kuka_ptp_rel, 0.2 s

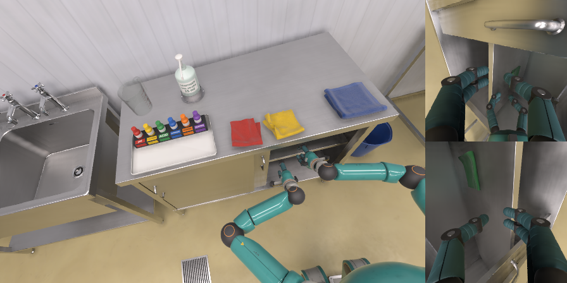R joints 107 40 -69 94 25 -75 -99, 708 -2 631, 77 7 -64, -64 0 -77, 25, tips 0 -22 145, 12 20 147, -12 21 147. L joints 91 61 -56 121 -155 78 78, 638 122 643, 76 -9 -64, 64 0 77, 25, tips 0 22 145, 12 -21 146, -12 -21 146. Torso joints 184. Base. Camera 260 365 1665, 53 6 -85, -17 -97 -18

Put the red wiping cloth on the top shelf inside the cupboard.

R: PTP_REL {A1 -1.06, A2 0.93, A3 -0.10, A4 9.10, A5 -2.08, A6 -5.69, A7 3.69}
R: GRIP(42.7)
R: SET_thumb({thumb_x 0.0, thumb_y -12.4, thumb_z 0.1})
R: SET_index({index_x 0.0, index_y 12.1, index_z -0.1})
R: SET_middle({middle_x 0.0, middle_y 11.9, middle_z 0.1})
L: PTP_REL {A1 -2.08, A2 4.51, A3 1.95, A4 5.62, A5 1.26, A6 -0.41, A7 0.72}
L: GRIP(43.7)
L: SET_thumb({thumb_x 0.0, thumb_y 12.2, thumb_z 0.1})
L: SET_index({index_x 0.0, index_y -11.9, index_z 0.1})
L: SET_middle({middle_x 0.0, middle_y -11.3, middle_z 0.4})
